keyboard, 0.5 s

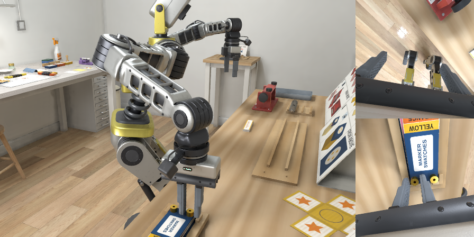R 29 395 558, 0 100 0, -95 0 32, 22. L 247 268 1439, 0 100 0, 16 0 -99, 110. Base. Camera 435, 0 33 94, 100 -1 0

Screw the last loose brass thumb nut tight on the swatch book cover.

R> q34 x15
